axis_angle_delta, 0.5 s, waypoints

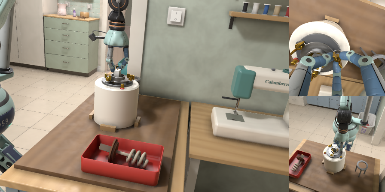R 464 119 220, 0 0 -100, 22 98 0, 11, tips 0 -13 146, 13 7 146, -11 6 146. Base. Camera 760 -838 494, -16 92 -36, 97 21 10

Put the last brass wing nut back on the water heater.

position: 0.0 -0.1 -0.7; rotation: 0.00 0.00 -1.00 11.8; gripper: 0.0; thumb: 0.0 0.4 -0.2; index: -0.9 -0.5 -0.5; middle: 0.7 0.0 -0.3
base: 0.0 0.0 0.0
